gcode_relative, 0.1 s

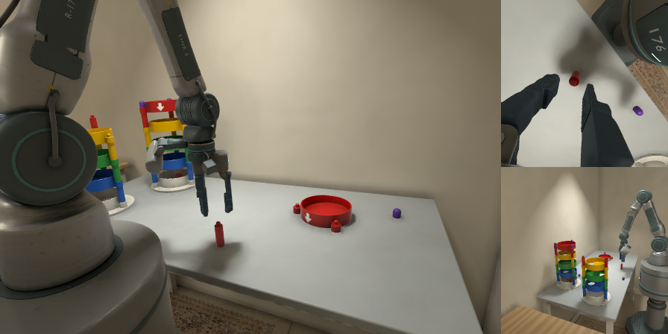R 343 -73 106, 0 1 -100, -50 87 1, 42. Base. Camera -181 -462 397, 86 43 -28, 43 -90 -6

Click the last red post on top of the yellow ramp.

G4 P0
